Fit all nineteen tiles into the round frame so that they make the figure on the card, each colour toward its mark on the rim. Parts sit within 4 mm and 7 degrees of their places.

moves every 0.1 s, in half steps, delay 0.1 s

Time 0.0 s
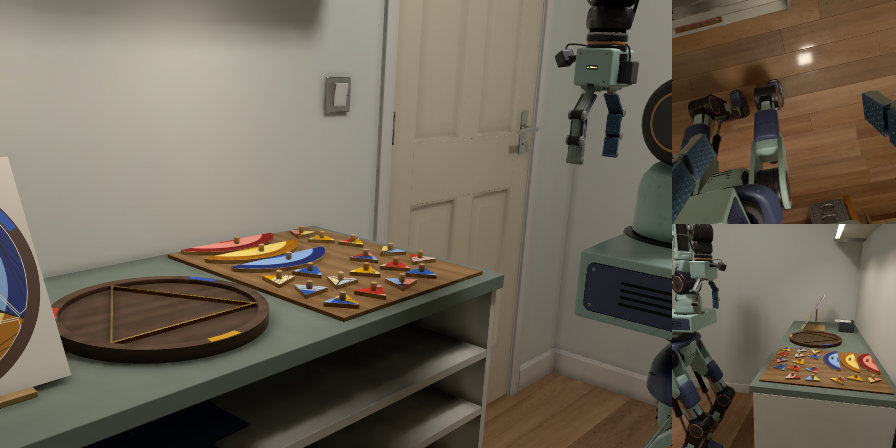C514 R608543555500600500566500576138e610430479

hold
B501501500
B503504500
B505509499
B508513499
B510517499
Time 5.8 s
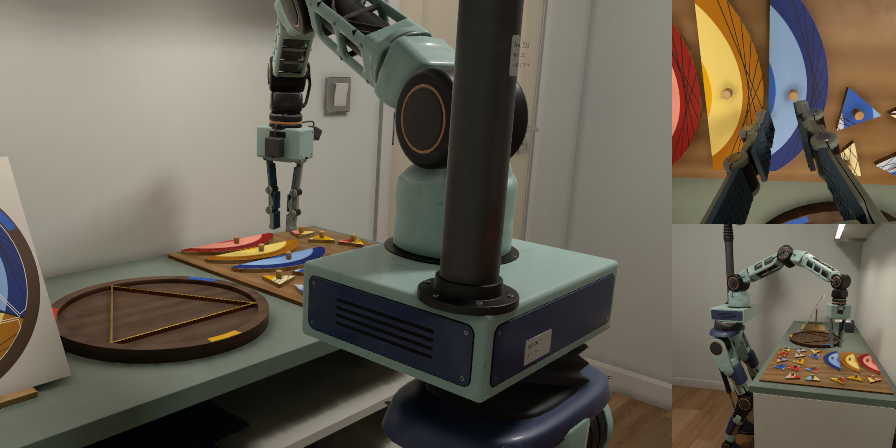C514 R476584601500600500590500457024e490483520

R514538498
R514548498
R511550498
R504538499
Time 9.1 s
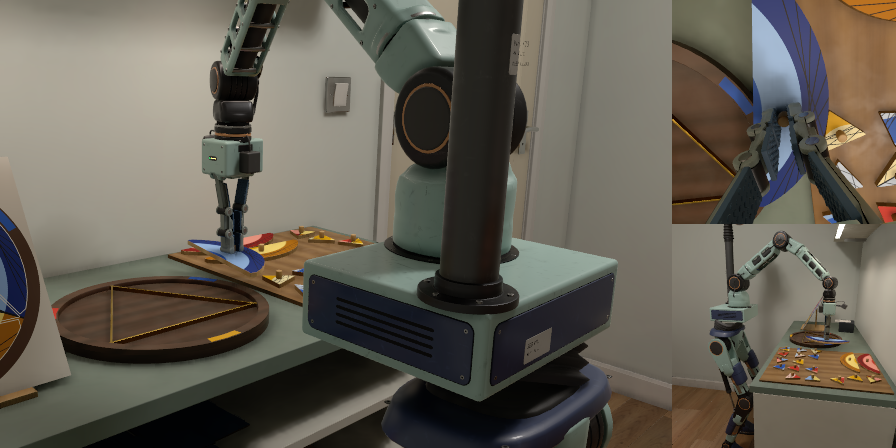C514 R453587562500600500547500588011e487462502

R461502440500432500500
R457504436500434500500
R460508439500448500500
R464512449499464501500
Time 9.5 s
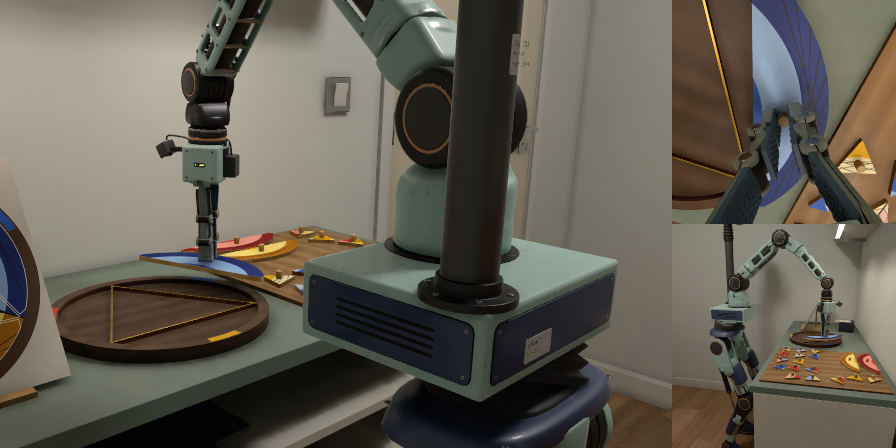C514 R444588549500600501501499600011e486459498

R477516467497482500500
R491516484
R497510494500500500500
R499502499
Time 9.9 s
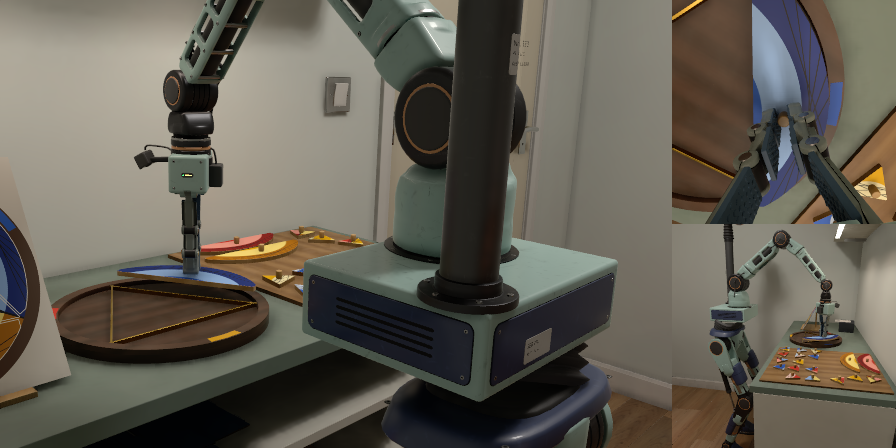C514 R441591544500600500493500600011e485460497

hold
hold
R497510503
R494520505501500499500
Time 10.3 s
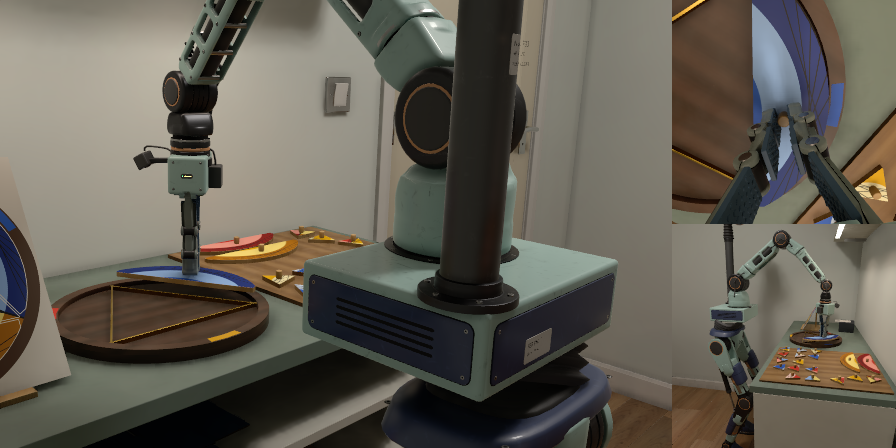C514 R441591544500600500493500600011e484461498

R496518504
R499512501
R500508500
R501506501
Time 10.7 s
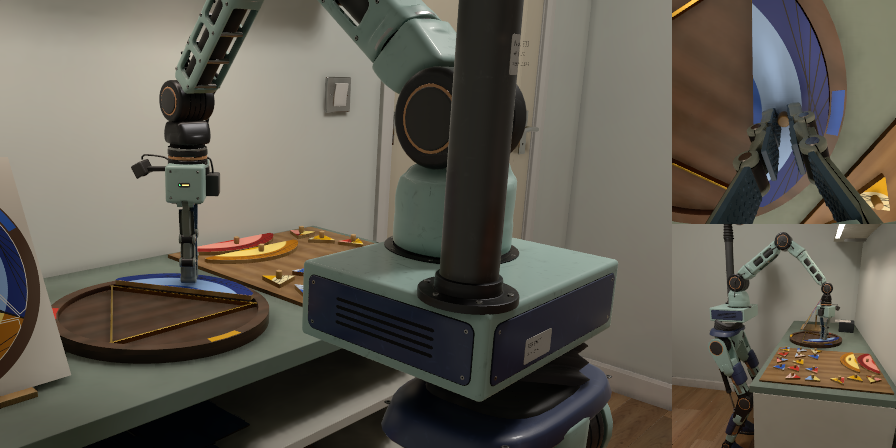C514 R440595545501600500493500600011e482463499

R501504504
R503504506
R501506504
R500506500
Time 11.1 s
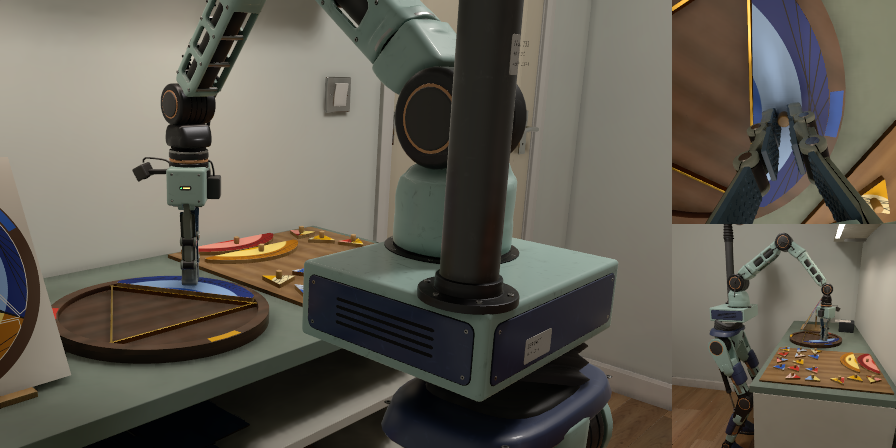C514 R440596546501600500493500600011e482464499

R500508500
R500508500
hold
hold
R500502500500500500513
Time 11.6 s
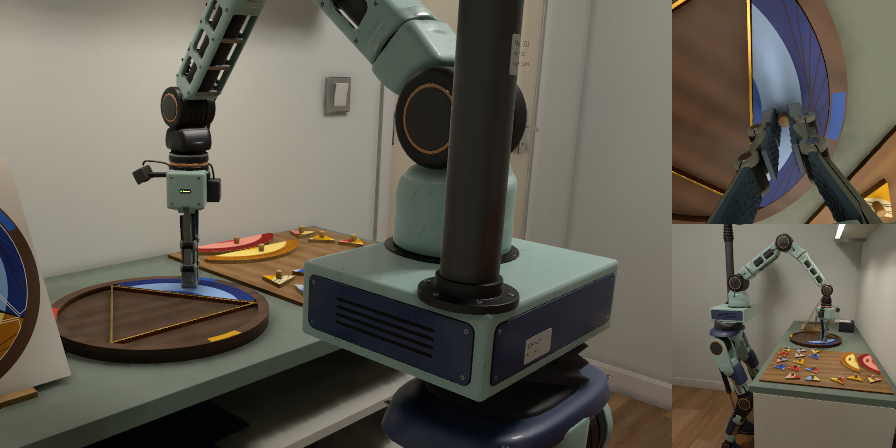C514 R440597546501600500493500600011e482464500

hold
hold
hold
R500490500
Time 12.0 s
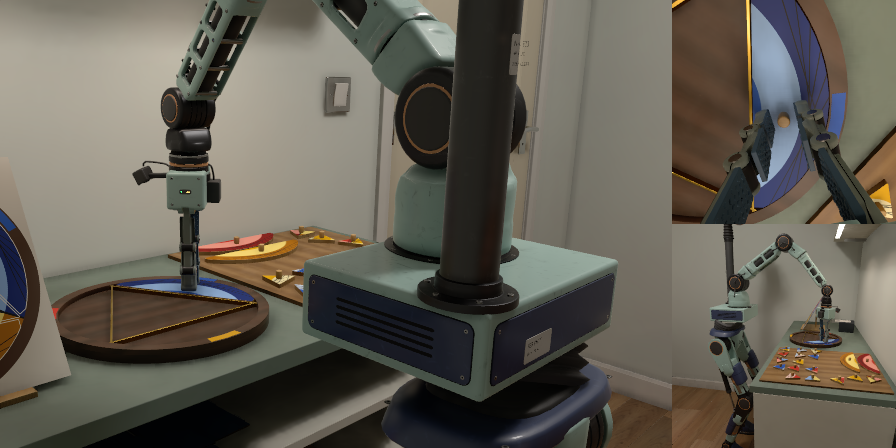C514 R440597546501600500493500600024e482465500

R500476503
R502464520500504503500
R505456550500514506500
R508462580500526511500
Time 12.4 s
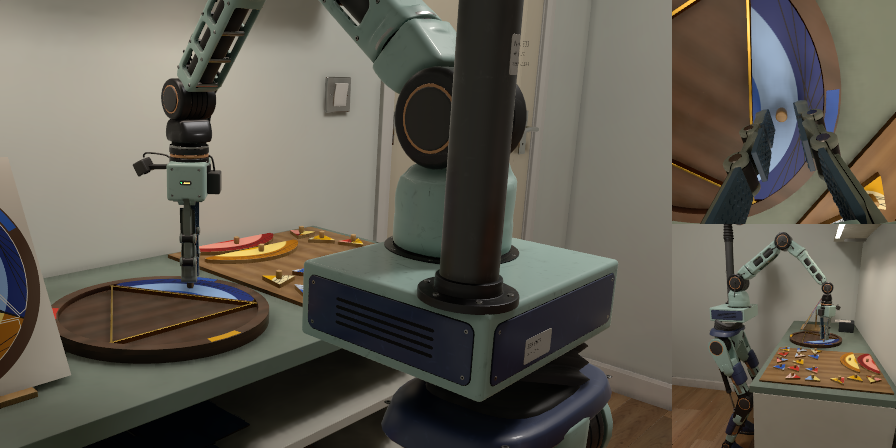C514 R440593547500600501494499600024e484462499

R511478601501534516500
R512492611502538517500
R512498614502540517500
R512500614505540517500
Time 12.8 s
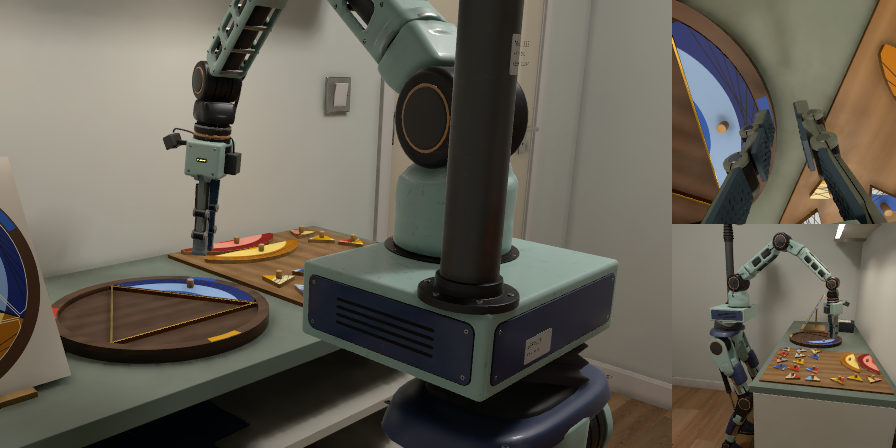C514 R443587568490600502518500598024e490465507

R514500612508540517500
R512500614509540516500
R511500612509540516500
R511500615511540515500
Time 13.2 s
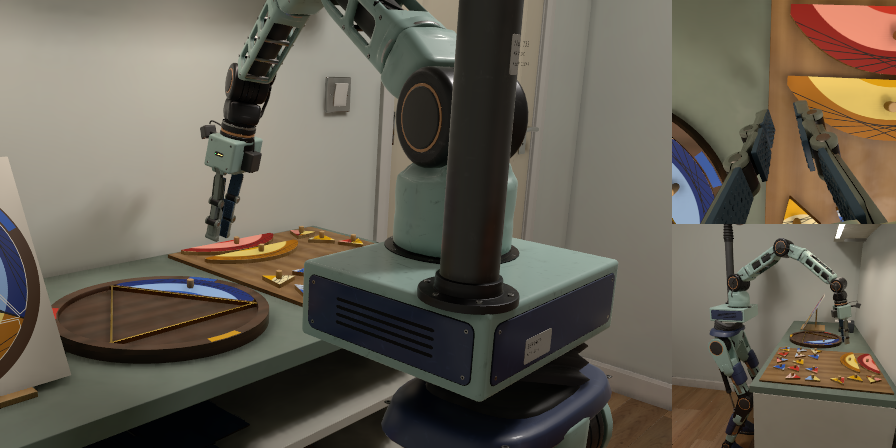C514 R446587593480597511547500588024e494475517

R512500614511540515500
R511502604512536513500
R509506587512530510500
R505510561510522507500
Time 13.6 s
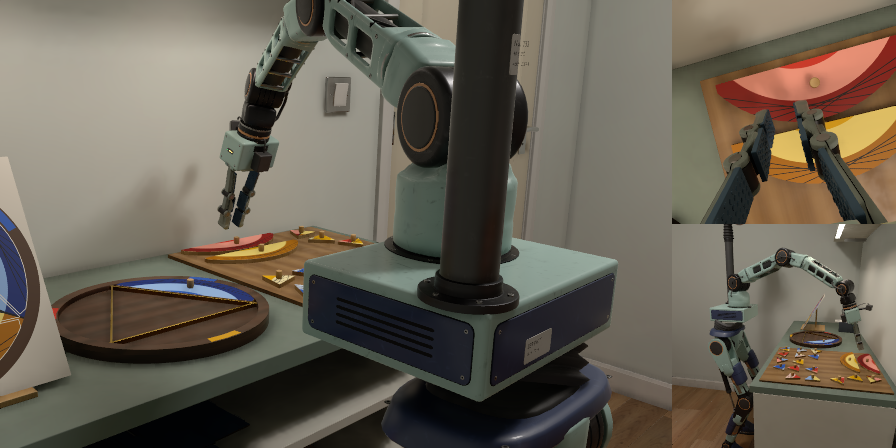C514 R449587617476594524571501571024e496488525

R501514534
R501512516
R500506506
hold
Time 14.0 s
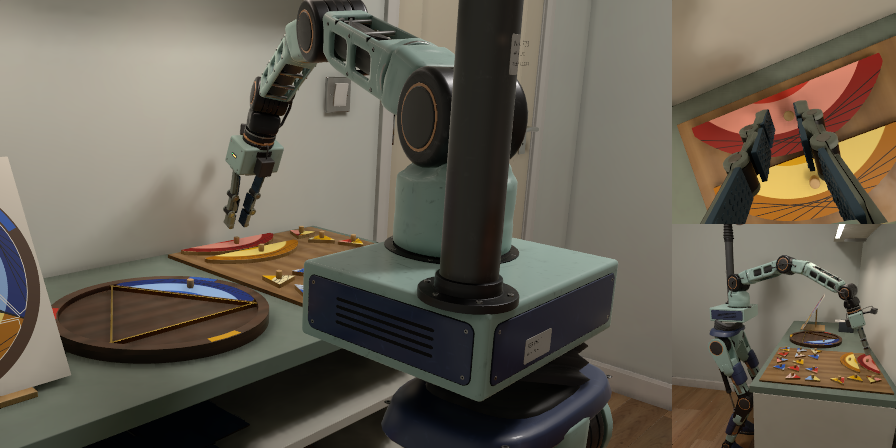C514 R450590626475592530577500564024e496495528

hold
hold
R500510503
R501522504
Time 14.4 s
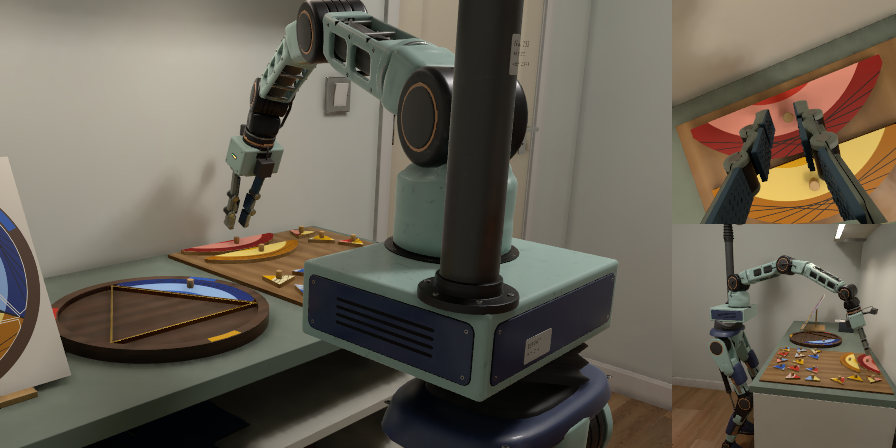C514 R450590627475592530577500564024e496496528

R503532503500502500500
R501532501
R500526500
R499516501
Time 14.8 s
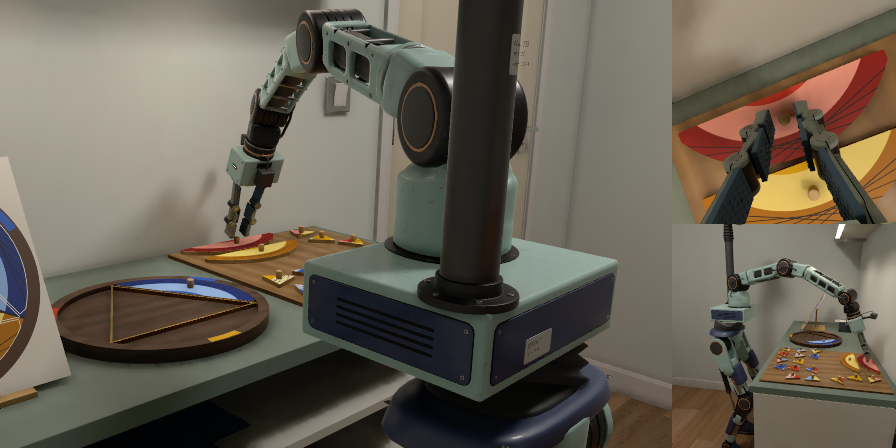C514 R450597627475592530578500563024e495500529

R499506501
hold
R501502499500500500483
hold
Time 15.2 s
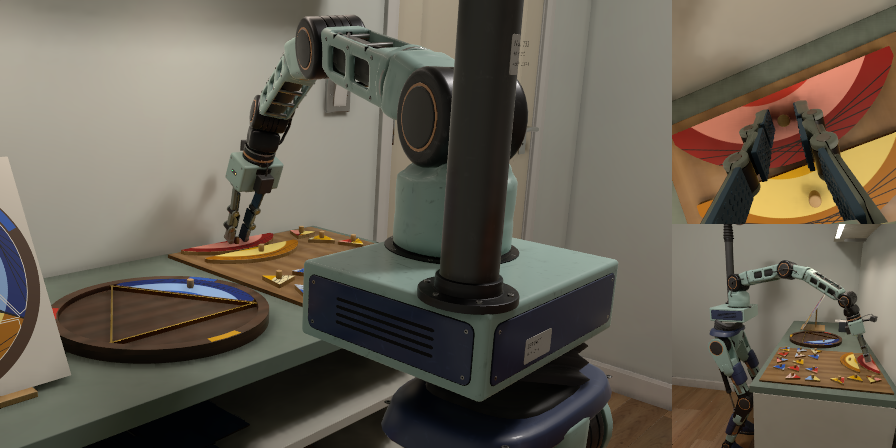C514 R450598627475592530578500563024e495501529

hold
hold
hold
hold
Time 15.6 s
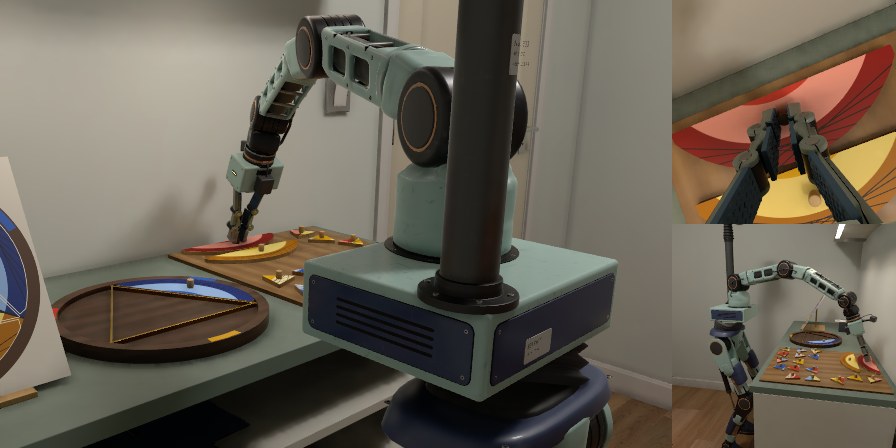C514 R450598627475592530578500563010e495501529

R500498500500500500496
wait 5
R500486500
R499470496
R491452476500504500500
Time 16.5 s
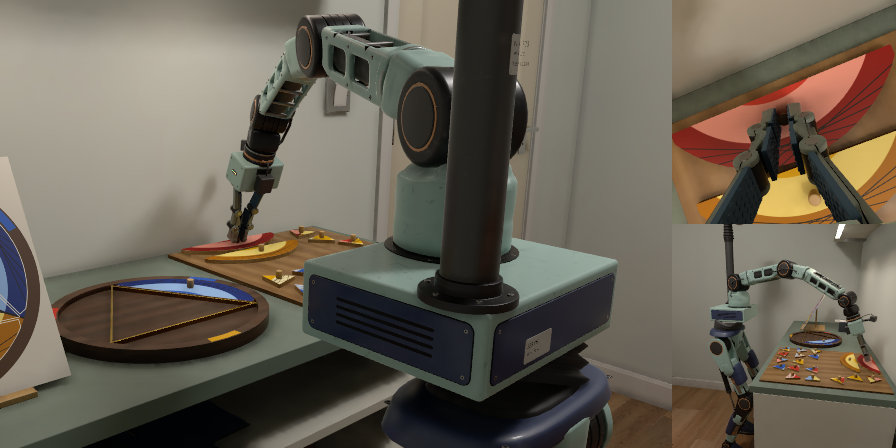C514 R450597627475592530578500563010e496500529

R481444453500510500500e472418458
R472456425499522499500
R466476407499534499500
R463492398499544499500
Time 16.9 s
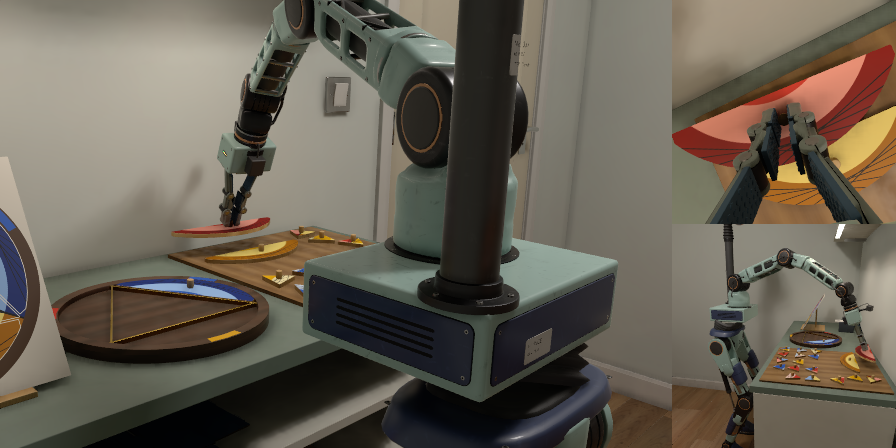C514 R446587617478592533583500556010e490484520

R463498395499552499500
R463502395499560499500
R462500394499564499500
R460500395499566499500
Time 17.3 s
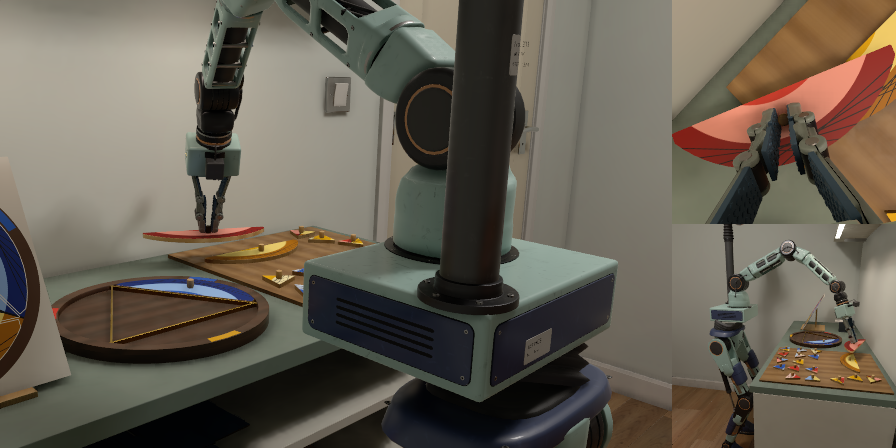C514 R438586595491592538598501521010e473474499

R462502397499570499500
R462502394499572499500
R462502394499572499500
R462502394499572499500
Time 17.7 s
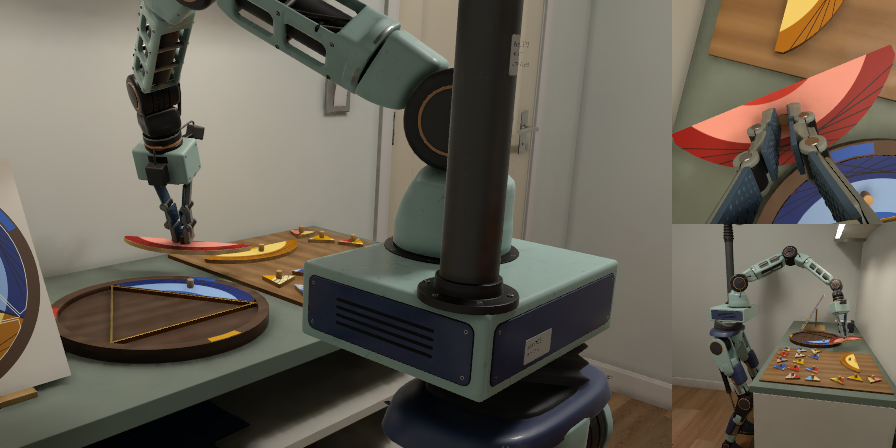C514 R429585569514592536593501463010e453482471

R463504395499570499500
R462504394499568499500
R461504392499566499500
R461502392499560499500e483540470
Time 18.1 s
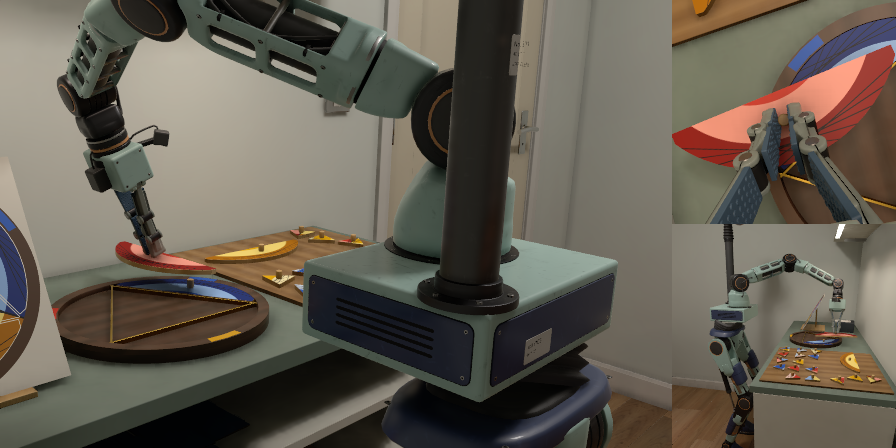C514 R421585546530592525561501421010e447491460

R462502394499554499500
R462506394499548499500
R464512399497540500500
R472522417497528500500
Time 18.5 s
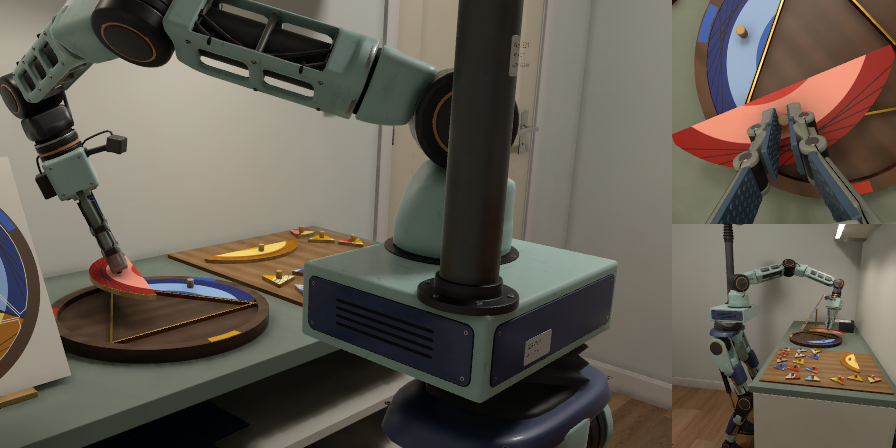C514 R413586526537592513530501405010e445495455

R480530440499516499500
R487530466500508500500
R493524487
R500512497
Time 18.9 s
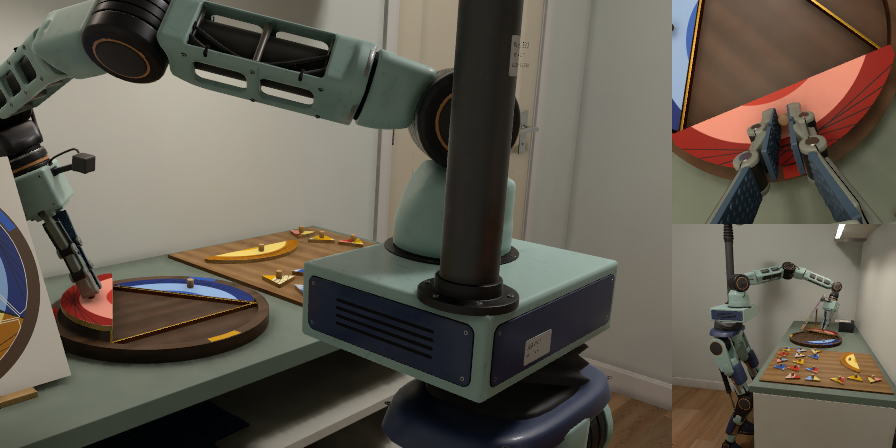C514 R408592512539592507515501401010e444500451

hold
R500500500
hold
R499500501
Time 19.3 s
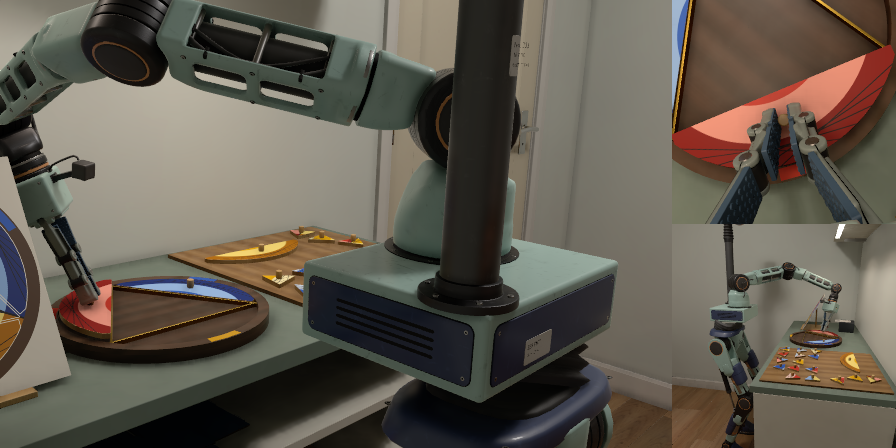C514 R408593512539592507515501401010e444500451

R497500506499500499500
R497502508499502499500
hold
R500504503
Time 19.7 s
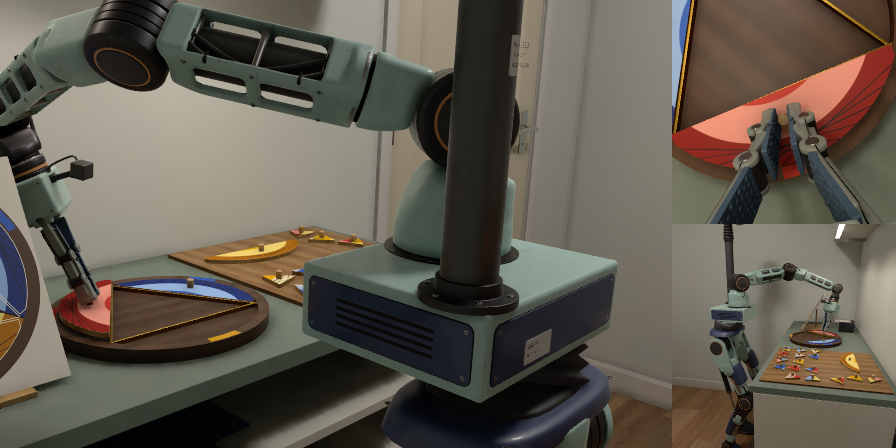C514 R408593513539592506514500401010e443502454

R500504500
R499506499
R496504498
R493504498
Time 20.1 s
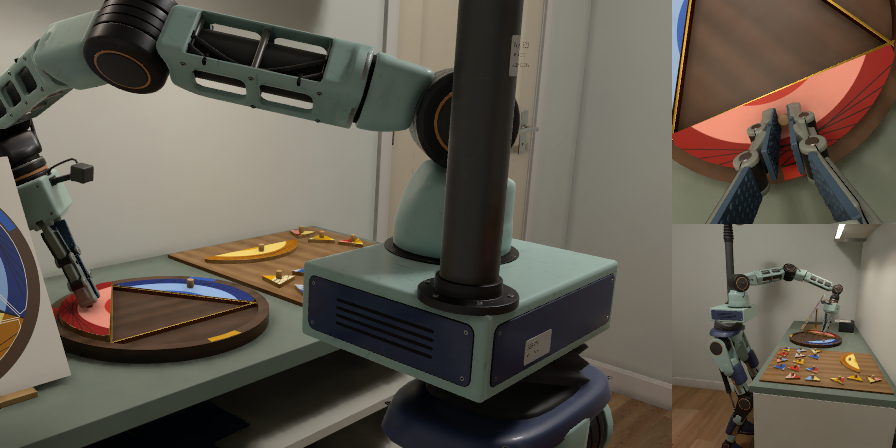C514 R407594513539592506514500401010e443502454

R497506500
R500508500
R499508499
R499510499
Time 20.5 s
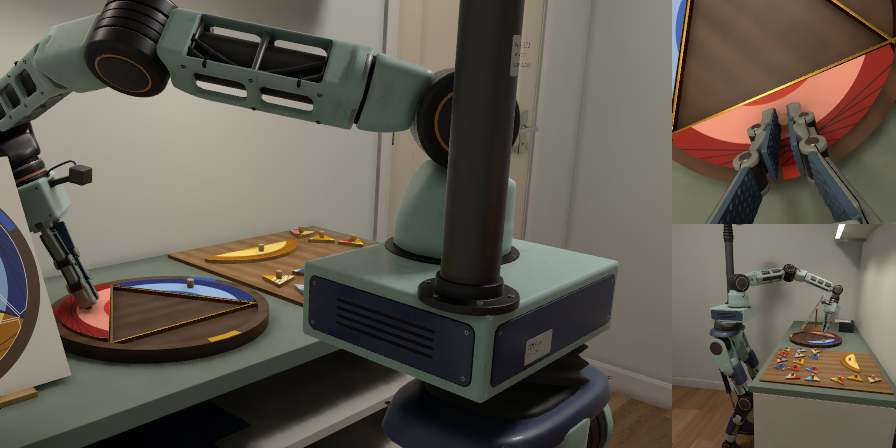C514 R407595513540592506514500401010e443503454

hold
hold
hold
R497502500500500500513
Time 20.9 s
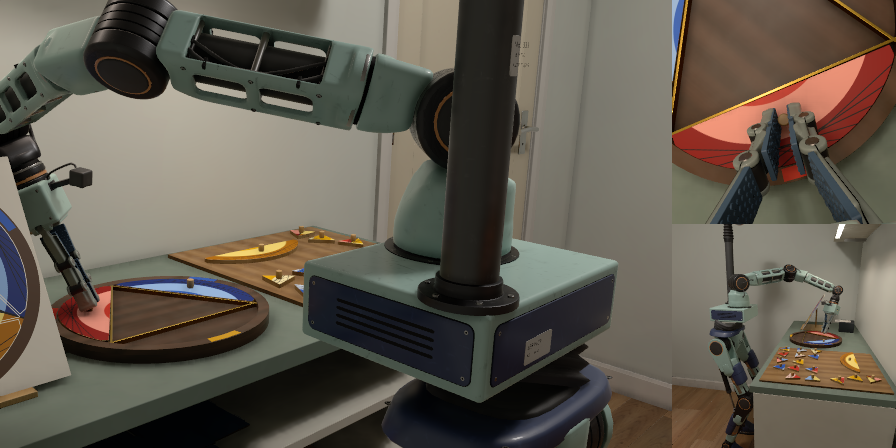C514 R407596513540592506514500401010e443504454

hold
hold
hold
hold
R500490500
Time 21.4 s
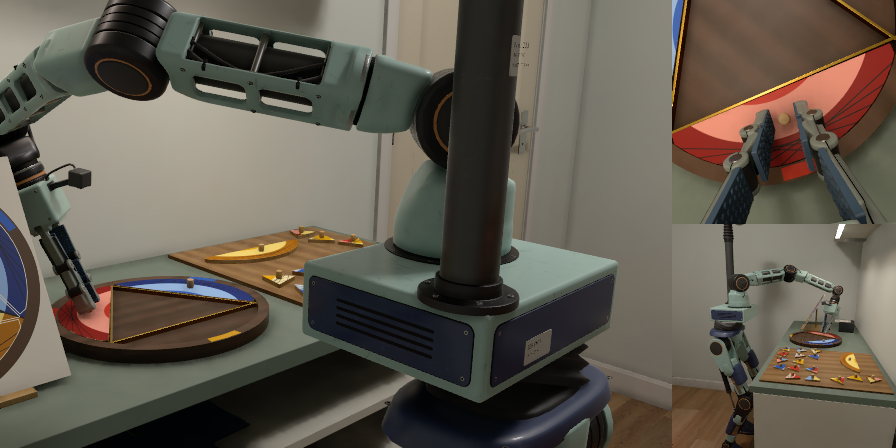C514 R407596513540592506514500401024e443504455

R501476499
R501456499
R500442500
R500442500
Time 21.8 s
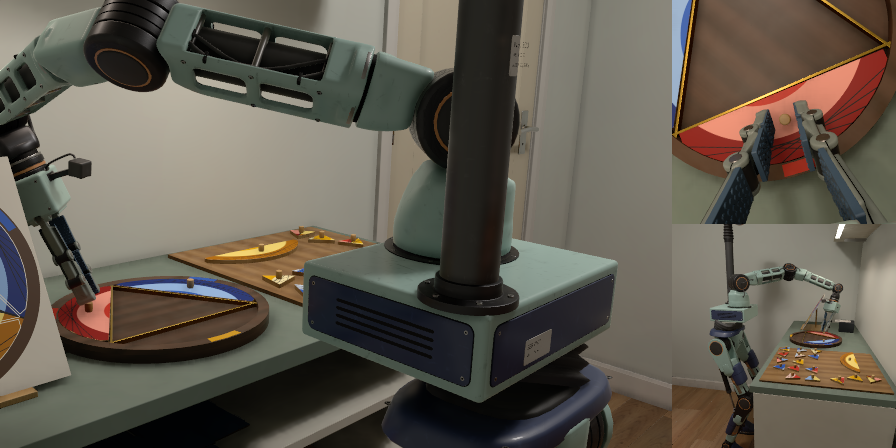C514 R407591513540592506514500401024e444501454

R500448500e506478495
R500464500e503490494
R500478500
hold
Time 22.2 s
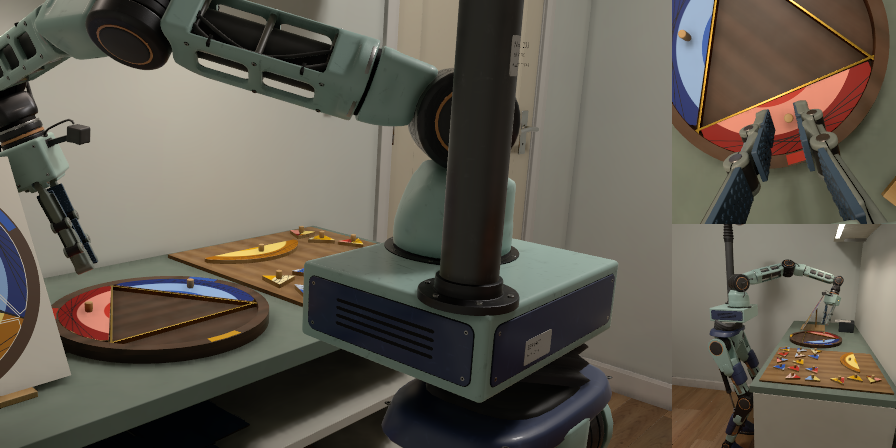C514 R407579513540592506514500401024e445495453

R500498500
hold
hold
B500499500
B500495500
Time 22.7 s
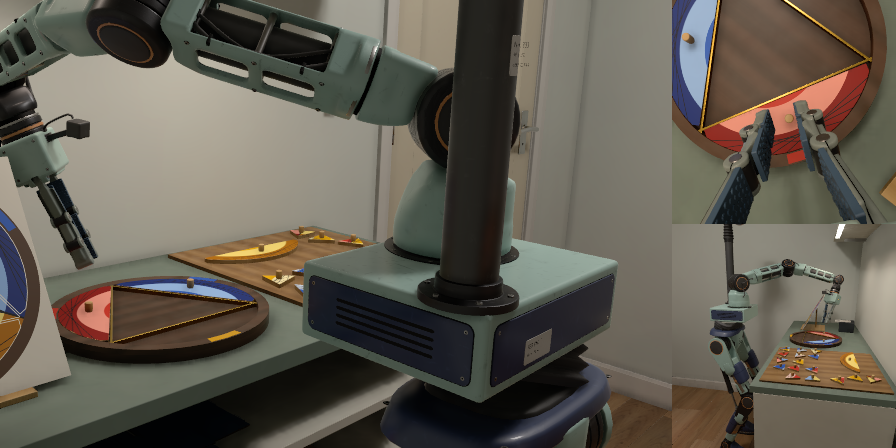C514 R407579513540592506514500401024e445495453

B500491500
B500486500
B500482500
B500477500
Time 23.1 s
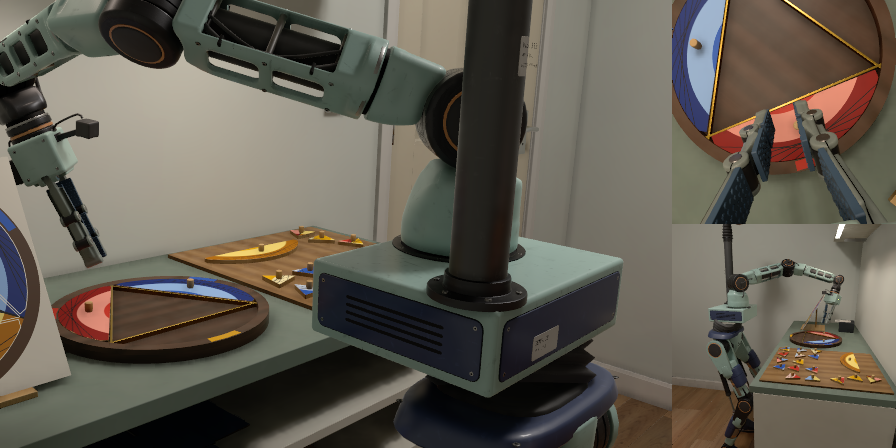C514 R410579516540592506514500401024e448495456

B500474500
B500471500
B500469501
B500466501
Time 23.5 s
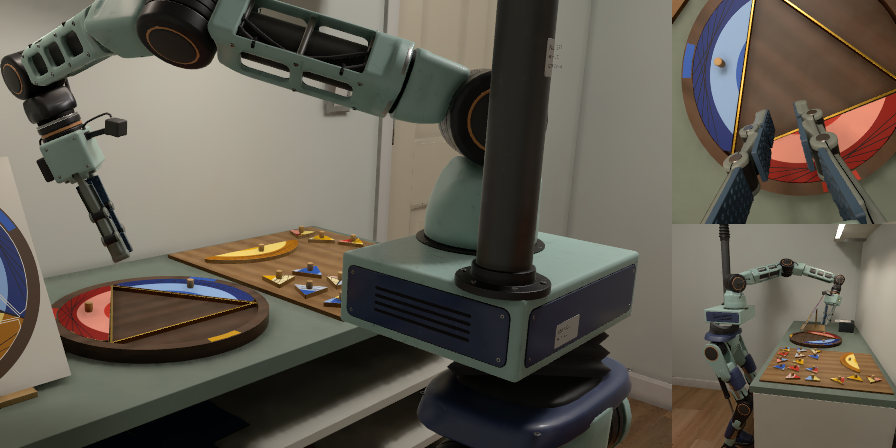C514 R419579526540592506514500401024e458495466

B500464500
B501463500
B501464500
B500464500
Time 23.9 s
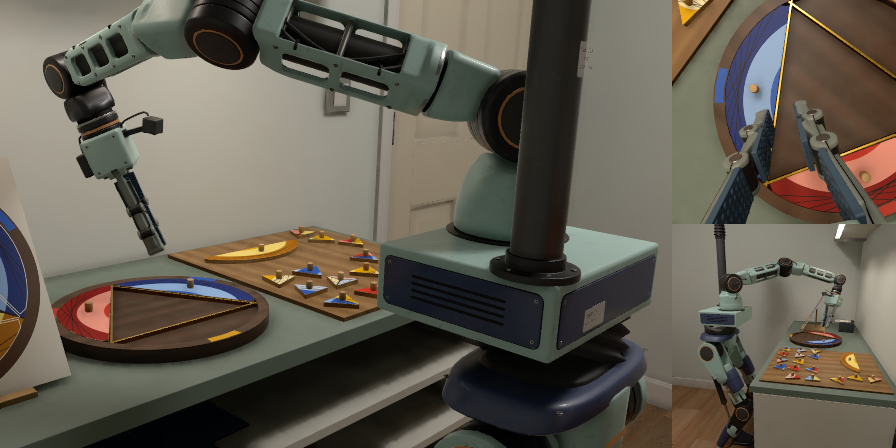C514 R430579538540592506514500401024e468495478

B500465500
R500500500 B500466500
B500469500
B500472501
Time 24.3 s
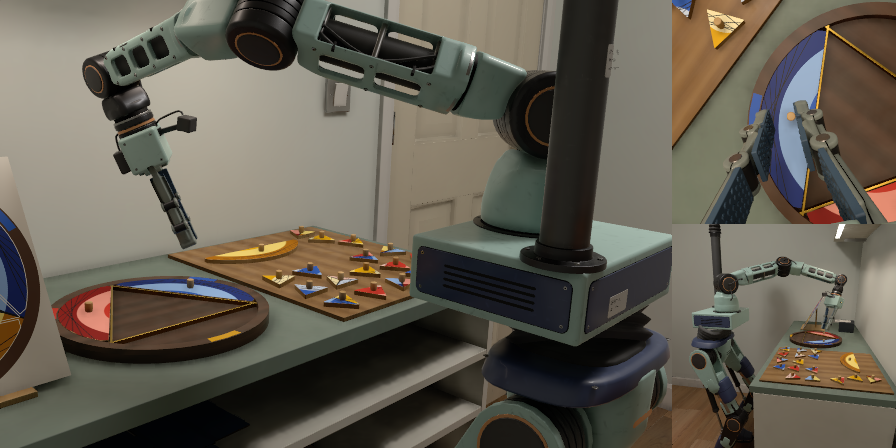C514 R440579549540592506514500401024e479495489

B500475501
B500479500
B500483500
B500486500
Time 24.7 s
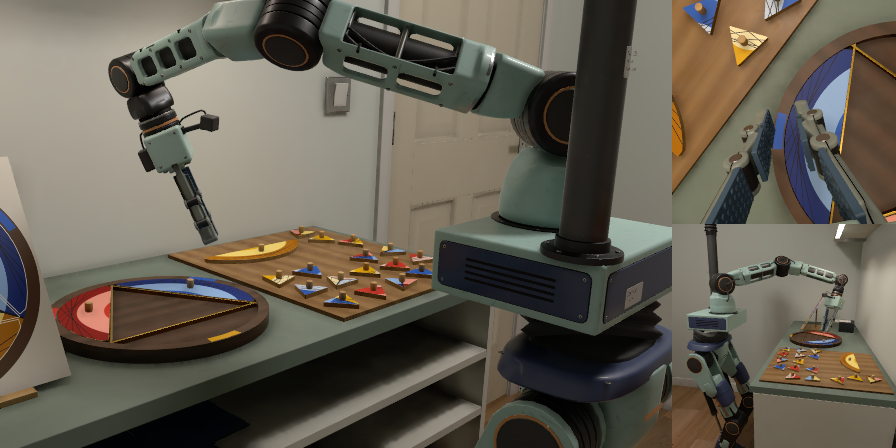C514 R446579556540592506514500401024e484495495

B500491500
hold
hold
R501502510500494500500
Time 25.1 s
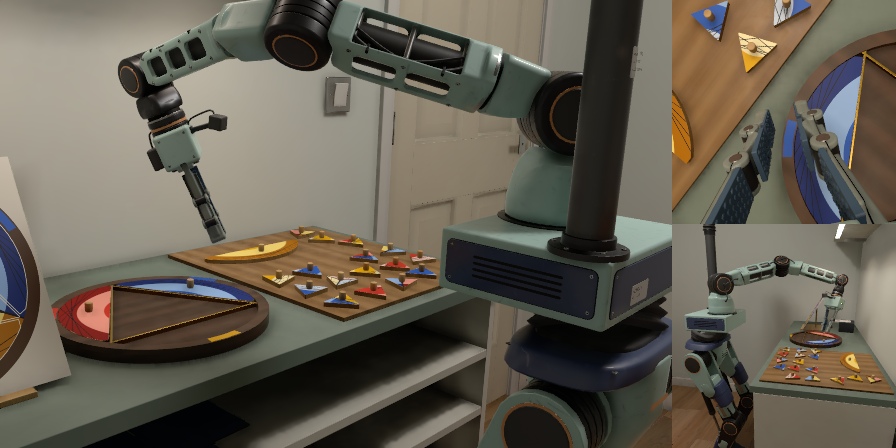C514 R448579558540592506514500401024e487495498

R507504526500486503500
R514506544497468508500
R514508557495448513500
R515508567495438515500
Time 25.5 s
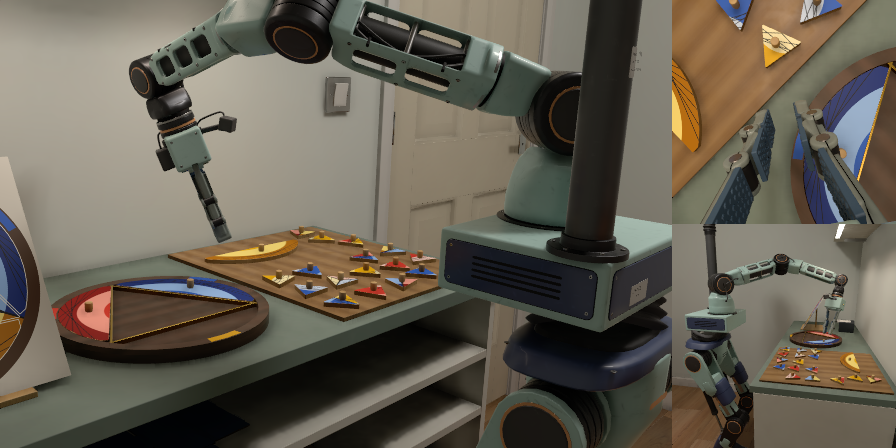C514 R451580566533594512538499407024e488490498

R518510573494432514500
R518510573492432512500
R518510573490430512500
R519510574488430511500
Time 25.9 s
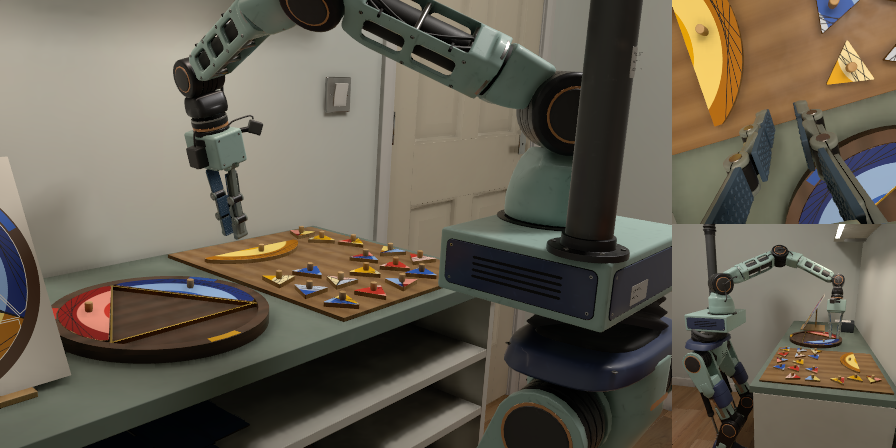C514 R455583582515597518579499439024e493479505

R519510574488430508500
R518510573487430507500
R518510573486430505500e530502592
R519512572483432502500
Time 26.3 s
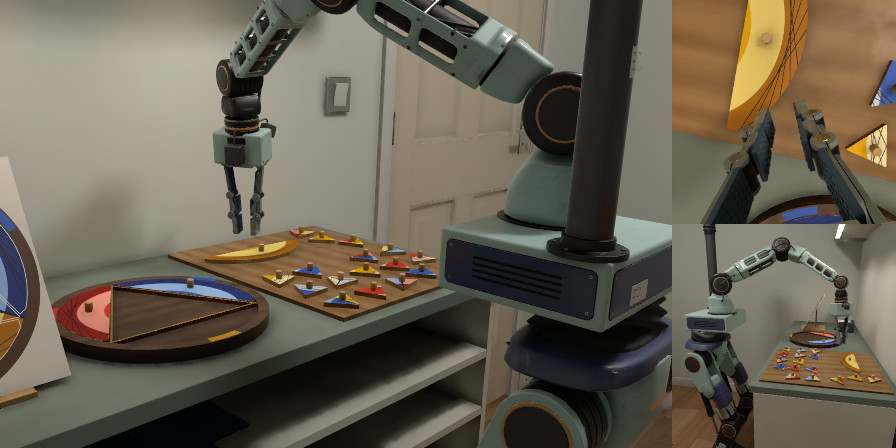C514 R459585597503599512598500481024e499476519

R520516566484436501500
R519514559489444500500
R515514546490456498500
R507516529494474500500
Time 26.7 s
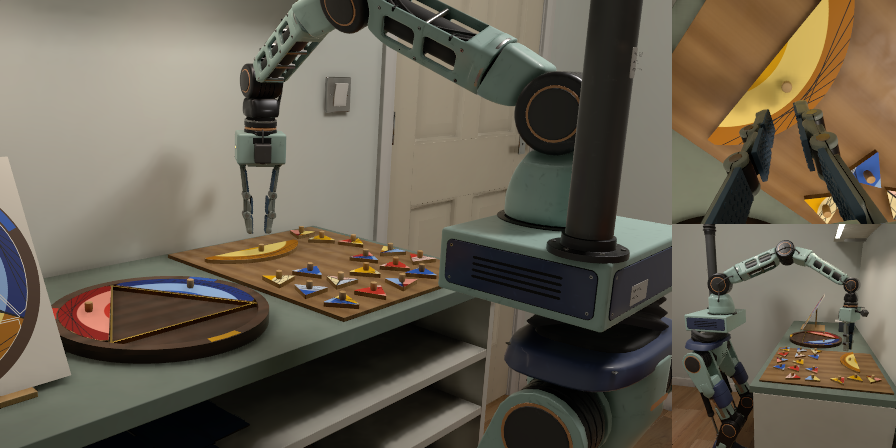C514 R463588610500600502597500526024e505482538

R505516517
R501510507
hold
hold
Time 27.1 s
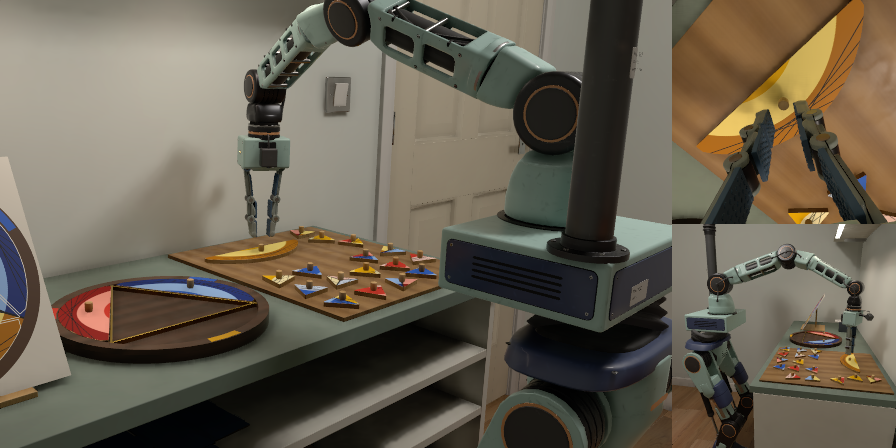C514 R464591614500600500594500533024e506487544

hold
R500508503
R501520504
R501530504
R500532503
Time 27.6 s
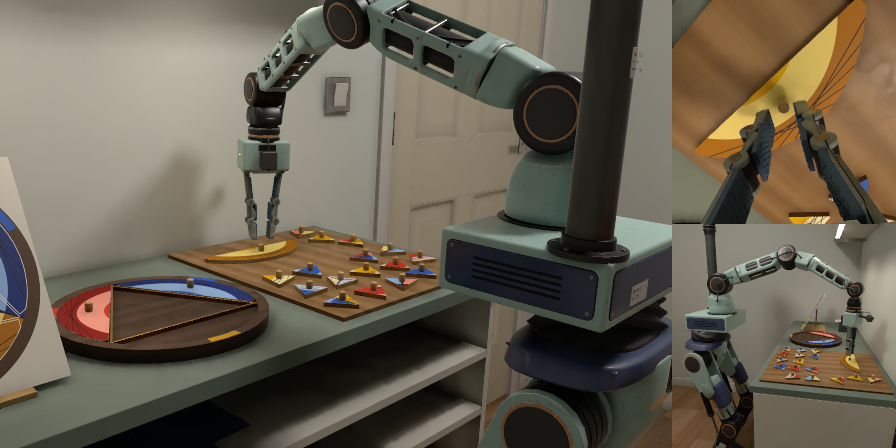C514 R464593614500600500594500533024e506488545

R499524501
R500516500
hold
hold
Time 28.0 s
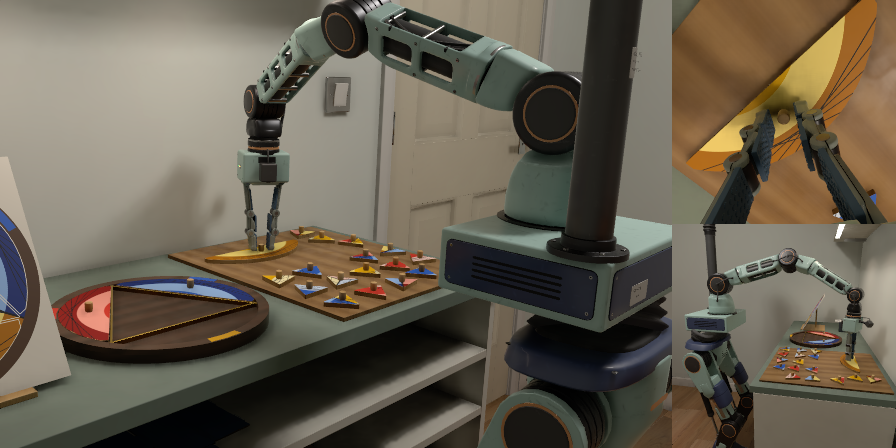C514 R464598614500600500594500533024e506491546

hold
R500500500501500499483
hold
hold
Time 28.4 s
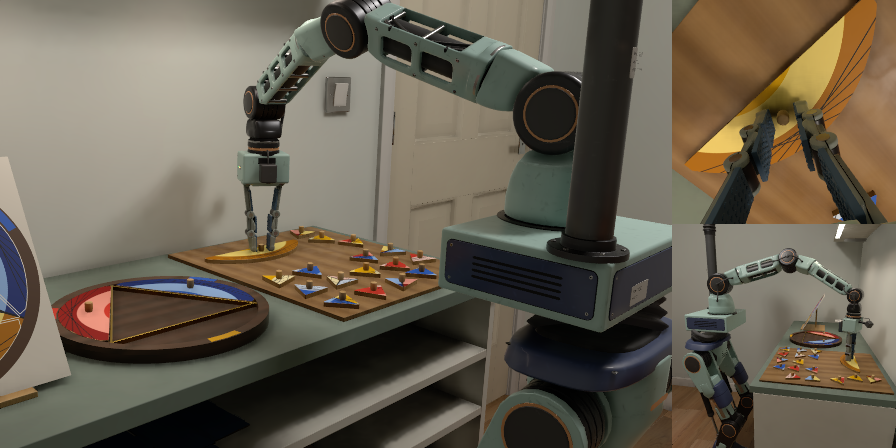C514 R464598614500600501594500533021e505491546

hold
hold
hold
R500500500499500501496
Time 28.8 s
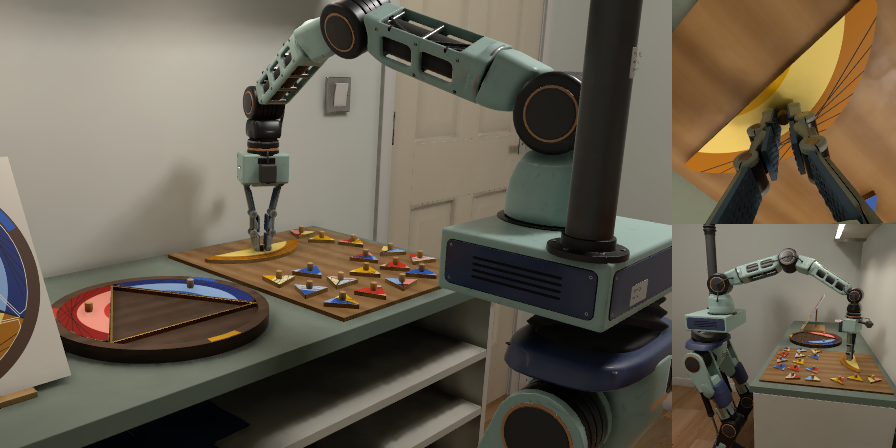C514 R464598614500600501594499533011e505491545

hold
R500500500500500500500
hold
hold
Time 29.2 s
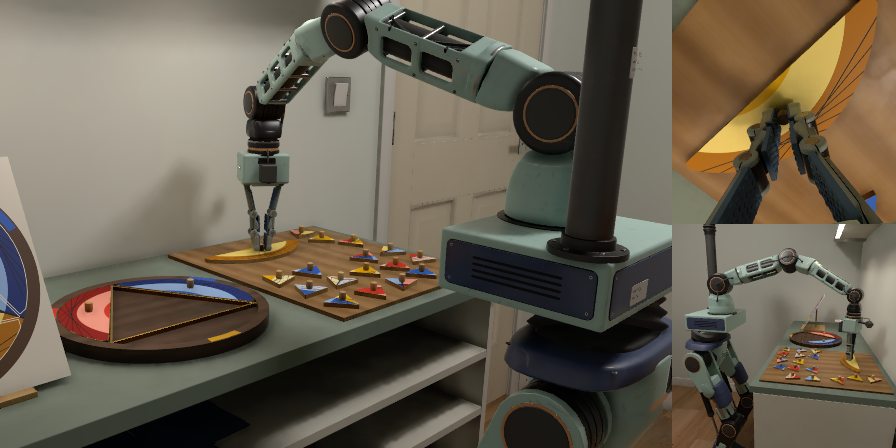C514 R464598614500600500594500533011e505491546

hold
hold
R500486500
R499470496
R498452474
